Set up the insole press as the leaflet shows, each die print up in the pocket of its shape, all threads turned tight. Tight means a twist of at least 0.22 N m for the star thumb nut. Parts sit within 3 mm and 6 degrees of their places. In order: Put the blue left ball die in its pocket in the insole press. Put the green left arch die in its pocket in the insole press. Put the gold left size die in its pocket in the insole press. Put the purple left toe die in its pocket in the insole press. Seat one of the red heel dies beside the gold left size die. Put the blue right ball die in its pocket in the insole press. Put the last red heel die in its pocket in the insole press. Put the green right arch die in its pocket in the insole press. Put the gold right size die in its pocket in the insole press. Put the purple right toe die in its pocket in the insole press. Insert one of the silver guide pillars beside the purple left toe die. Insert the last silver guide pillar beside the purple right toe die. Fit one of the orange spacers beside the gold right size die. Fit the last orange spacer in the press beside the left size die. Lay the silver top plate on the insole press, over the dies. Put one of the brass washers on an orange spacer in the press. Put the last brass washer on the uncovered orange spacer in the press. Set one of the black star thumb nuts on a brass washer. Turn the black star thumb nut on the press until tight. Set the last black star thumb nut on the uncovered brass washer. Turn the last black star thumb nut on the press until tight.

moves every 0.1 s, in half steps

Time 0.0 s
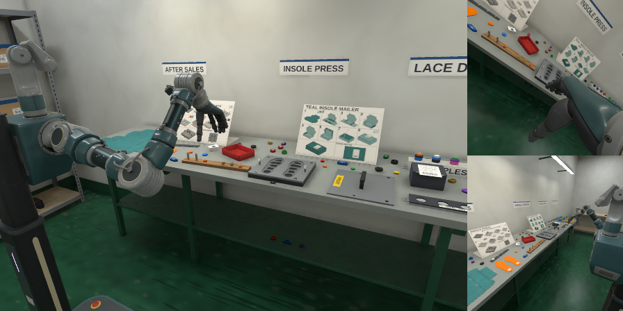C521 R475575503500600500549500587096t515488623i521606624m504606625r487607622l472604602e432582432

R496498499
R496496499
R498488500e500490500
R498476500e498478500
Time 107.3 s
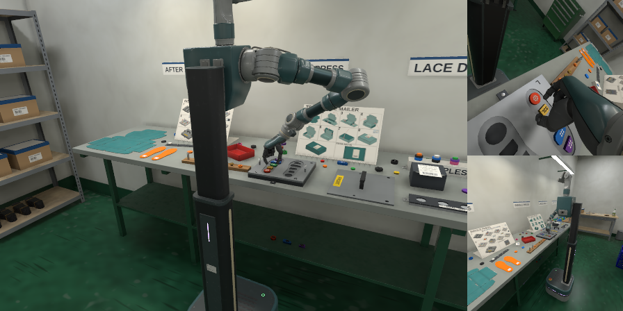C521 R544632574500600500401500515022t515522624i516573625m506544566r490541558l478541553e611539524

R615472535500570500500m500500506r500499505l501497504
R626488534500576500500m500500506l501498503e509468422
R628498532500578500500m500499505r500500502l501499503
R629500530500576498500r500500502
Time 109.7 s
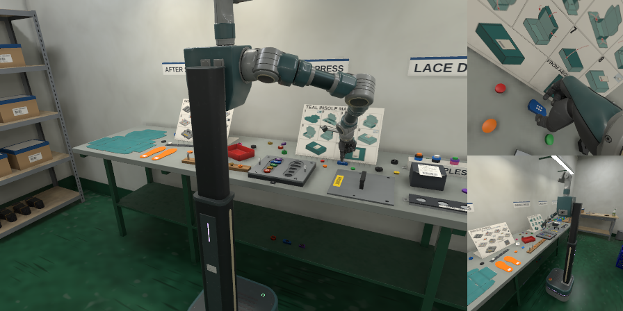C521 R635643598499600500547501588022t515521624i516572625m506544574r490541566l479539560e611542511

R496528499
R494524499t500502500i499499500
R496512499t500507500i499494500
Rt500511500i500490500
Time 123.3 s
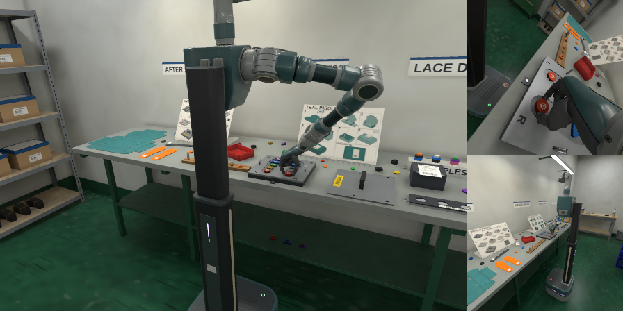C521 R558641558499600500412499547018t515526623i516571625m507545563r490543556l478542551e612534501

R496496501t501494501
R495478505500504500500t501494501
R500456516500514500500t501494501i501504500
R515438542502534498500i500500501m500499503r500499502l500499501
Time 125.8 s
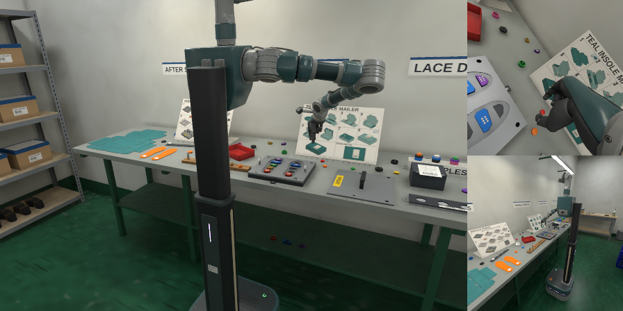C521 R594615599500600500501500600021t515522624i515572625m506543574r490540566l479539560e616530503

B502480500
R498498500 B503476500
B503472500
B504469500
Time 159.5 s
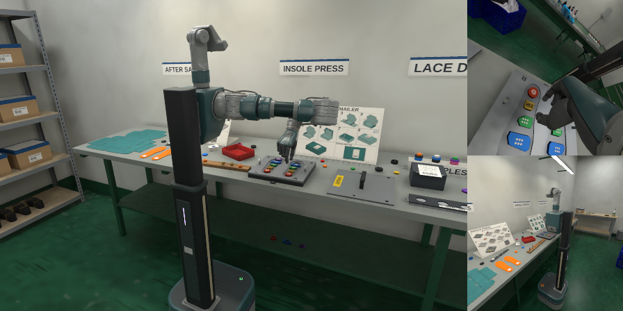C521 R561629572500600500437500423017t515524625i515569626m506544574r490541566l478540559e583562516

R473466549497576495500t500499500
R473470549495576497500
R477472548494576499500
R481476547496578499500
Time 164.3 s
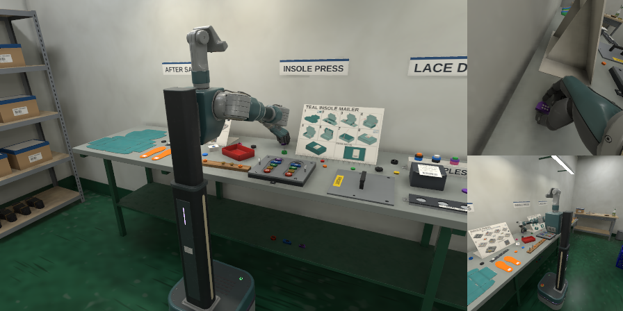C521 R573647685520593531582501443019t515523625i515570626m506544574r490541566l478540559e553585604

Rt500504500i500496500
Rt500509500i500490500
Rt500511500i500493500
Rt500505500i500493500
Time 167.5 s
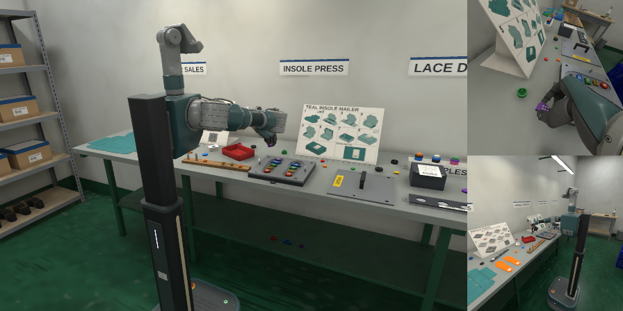C521 R547632636520593531582501443007t515531624i515561626m507545563r490542556l478541551e543580559

hold
hold
hold
hold
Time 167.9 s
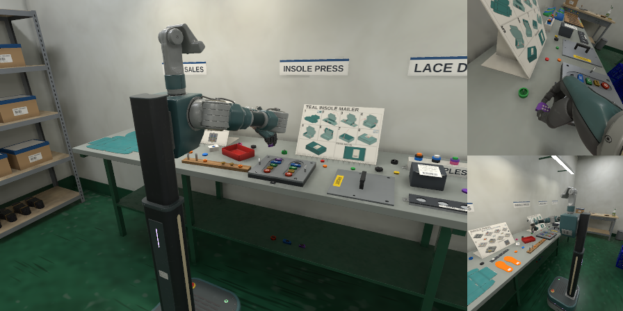C521 R548632637520593530582501443007t515531624i515561626m507545563r490542556l478541551e544580560

hold
hold
hold
hold
R504492482500486500500
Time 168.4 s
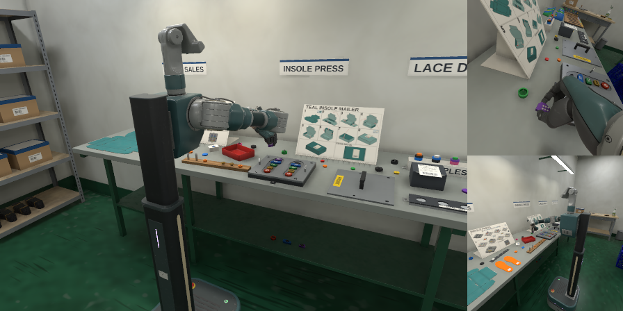C521 R548632637520593530582501443007t515531624i515561626m507545563r490542556l478541551e544580559

R514488466500468500500
R527484444500450500500
R533484432500434500500
R541484425500426500500e577464355
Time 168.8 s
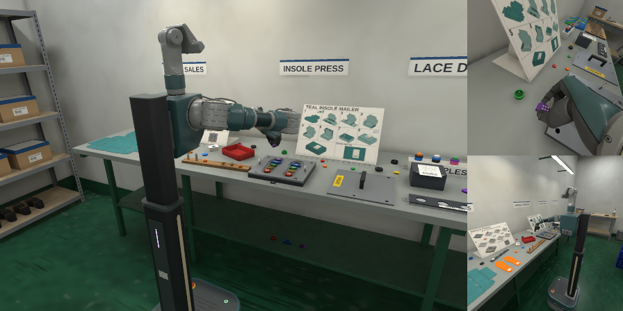C521 R552629627509593536596501473007t515531624i515561626m507545563r490542556l478541551e557577541

R545488426500424500500
R546488430500424502500
R550492431500424502500
R554492432500424502500
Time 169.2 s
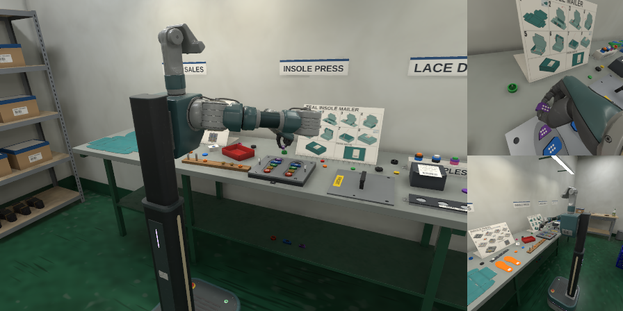C521 R562627612489593535596501528007t515531624i515561626m507545563r490542556l478541551e566570508

R555496436500426500500
R548500447502434500500e495468413
R540508458502444500500e494474443
R534514465502450500500
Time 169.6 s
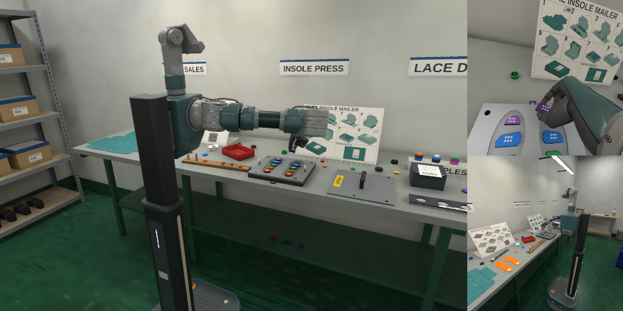C521 R572628600474593526572501570007t515531624i515561626m507545563r490542556l478541551e565564489

R526530467502454500500
R519540471502458498500
R511542480502470498500
R502536490500484498500
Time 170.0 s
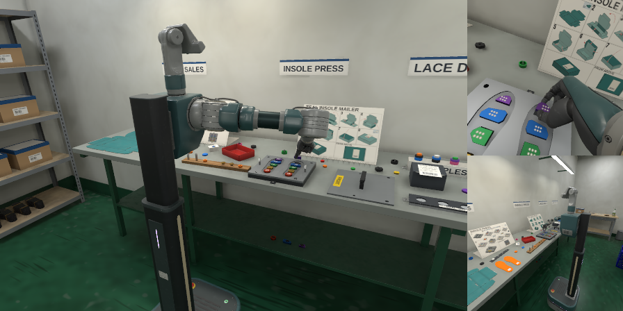C521 R576635594468593519551500586007t515531624i515561626m507545563r490542556l478541551e565564486

R497522497
R496506499500498500500
hold
R496498499
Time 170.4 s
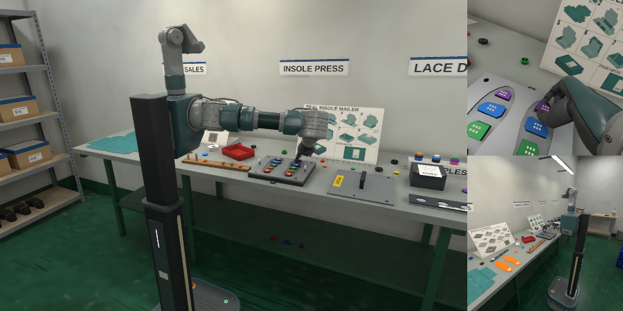C521 R576639594467593518547500588007t515531624i515561626m507545563r490542556l478541551e565565487

R496500499
R496504501500502498500
R494508501502506498500
R491508502502506498500
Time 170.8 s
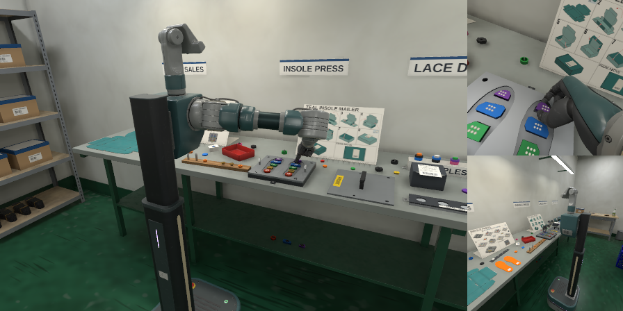C521 R576639594468593518548499588007t515531624i515561626m507545563r490542556l478541551e565566487

R494508501
R496506501
R496504499
R496502499
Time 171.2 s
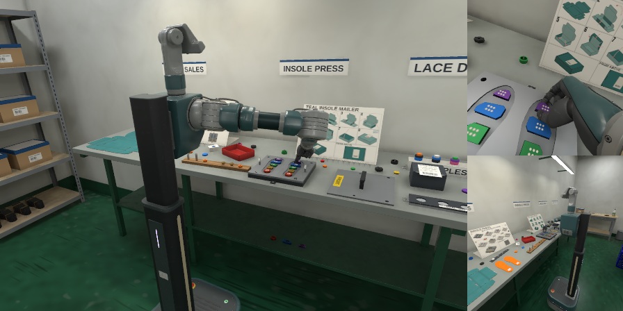C521 R576641594468593520550499587007t515531624i515561626m507545563r490542556l478541551e565566487

hold
hold
R496500499t501511497i502489496r500501500l500501500
Rt500503499i500497499r500501500l500501500
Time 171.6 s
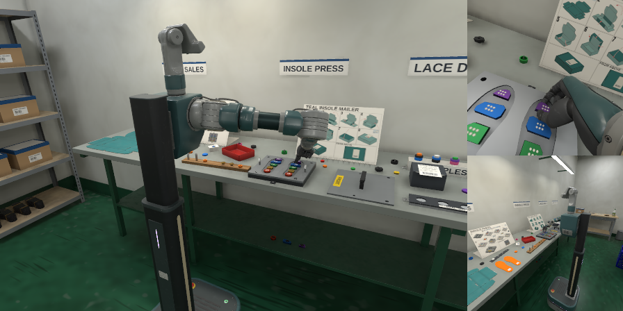C521 R576641594468593520549499587008t515531624i515561626m507545563r490542556l478542551e565566487

Rt500499500i500501500r500499500l500499500
Rt500498500i500501500r500499500l500499500
Rt500498500i500501500
Rt500497500i500502500
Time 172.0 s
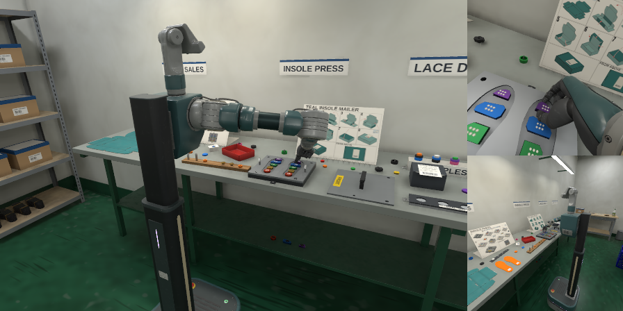C521 R576641594468593520549499587010t515529624i515563626m507545563r490542556l478541551e565566487

Rt500496500
hold
Rt499497500i499502499
hold
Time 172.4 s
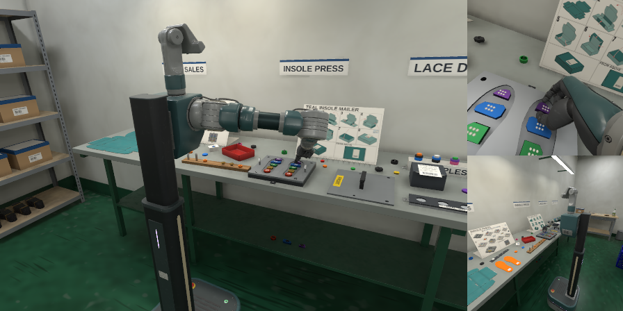C521 R576642594468593520549499587014t516527624i515565625m507545563r490542556l478541551e565566487

Ri500501500
Rt499498501i500502501m499499511r500499510l501498509
Rt500503500i501497500m499499510r500499509l501498508
Rt500508499i501492498m500500505r500500504l501500504
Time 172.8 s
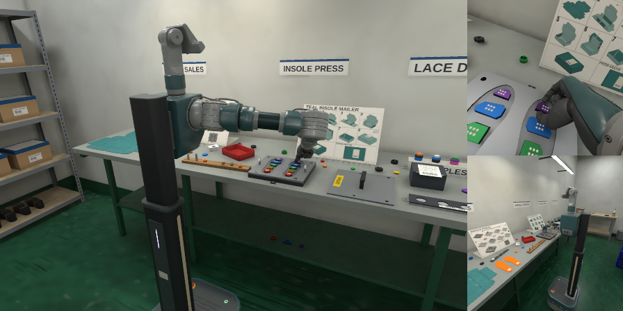C521 R576641594468593520549499587011t516528624i516564625m506544572r490540564l478539558e565566487

Rt500509498i501491497m500500499l501501499
Rt500503499i500498499m500500499r500500499
Rt499498501i499504501m500500502r500500502l500500501
Rt499495501i499507501
Rt499494501i499507501m500500502r500500502l500500502
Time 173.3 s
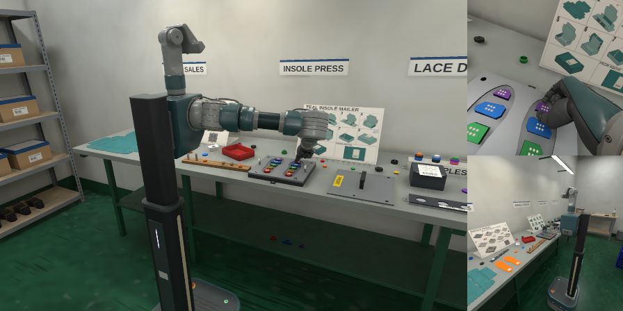C521 R576641594468593520549499587011t516529624i515565625m506544573r490541565l478539558e565566487

Ri500504500
Rt499495501i500504501m500500501
hold
R496496499t499495500i499504501
R496486499t499495500i499505501
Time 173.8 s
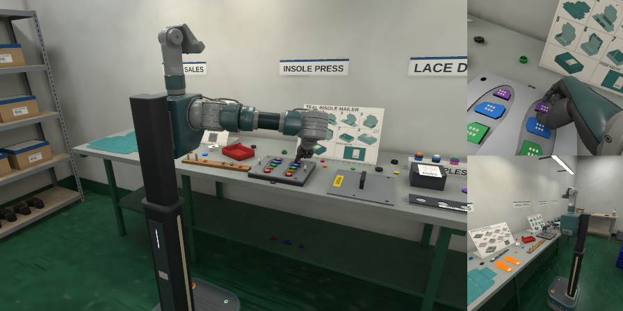C521 R576641594468593519550499587014t515526624i516567625m506544574r490541566l479539559e565566487

R496480499
R494484499i500501500
R496492499t500501500i500499499
Rt500502500
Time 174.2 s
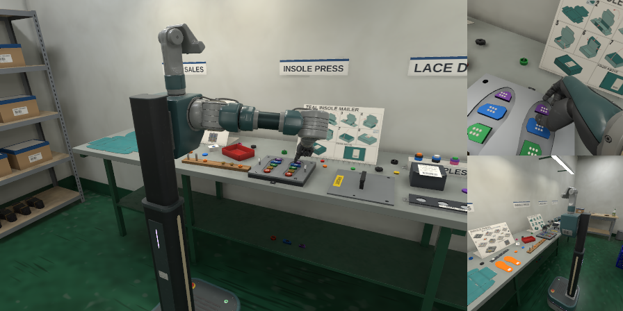C521 R576639594468593520549499587020t515522624i515570626m506544574r490541566l479539559e565565486

Rt500503500i500499500
R494492501
R489474502
R475454503
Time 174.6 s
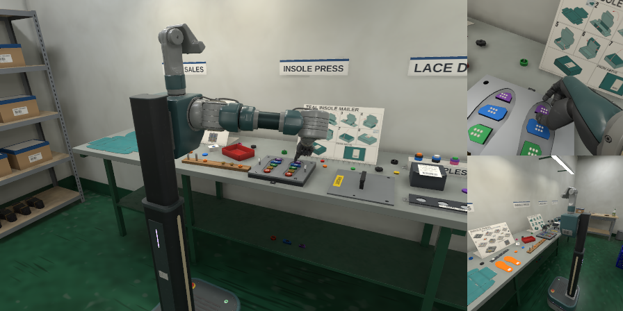C521 R575637594468593519549499587017t515525624i515569626m506544574r490541566l479539559e565565486

R444438510
R414430518498498498500i500499500
R392436523497496495500t501505499i501494499m500500499
R382448525495494493500t500502500i500497500m500499500e507488526
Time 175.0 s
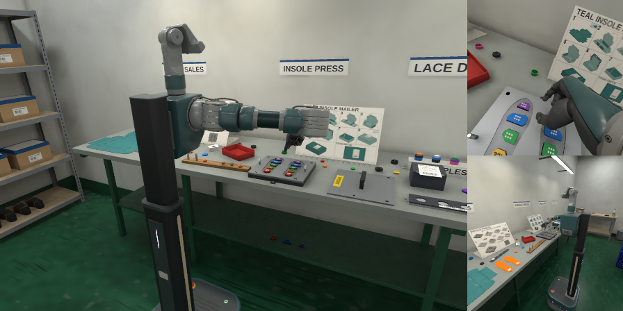C521 R560623597470594518549498587015t515526624i515567625m506544574r490541566l479539559e565563485

R375460528495490493500t500505499i500494499e509488545
R375466530495486493500t500498500i499501500
R373472529496482491500t500499500m500501500
R372474531496476491500
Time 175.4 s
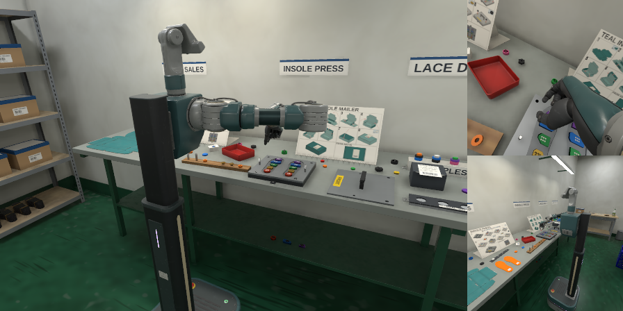C521 R535616604475596513540498592012t515527624i515565625m506543574r490541566l479539559e567561497

R372480531496470491500
R372486533496468489500
R370492531496466489500e489490608
R370496531496466489500
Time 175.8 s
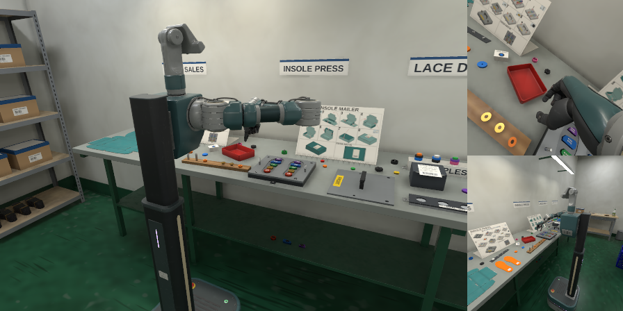C521 R508613610480598505518499598013t515527624i515566625m507544574r490541566l479539559e566561518

R371500529498468489500
R369504527500470490500
R370508525500472492500e451502612
R372514525500474490500e438502613
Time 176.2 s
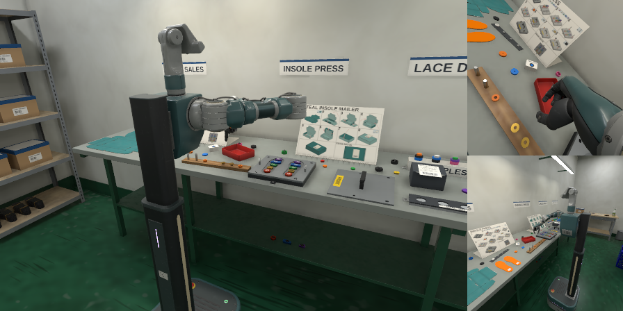C521 R482614616487599500496499600013t515527624i515566625m507544574r490541566l479539559e558560543

R372518525500478490500e427506611
R372520523502482490500e418508605
R374522524502486490500e411508597
R379526520502488490500e401514589
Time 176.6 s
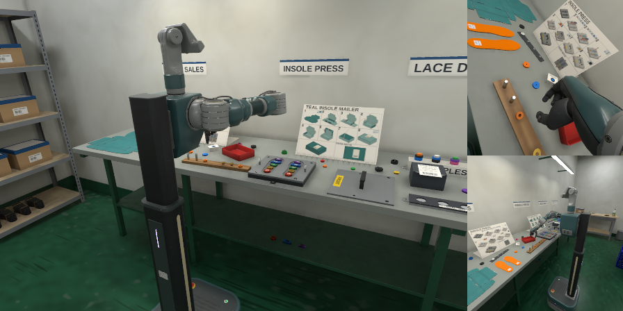C521 R455618622494600499482500598013t515527624i515566625m507544574r490541566l479539559e541561567

R391524519502492490500e404516573
R406526516504496493500e416518555
R426528512e430516540
R441526509500500498500e447516527
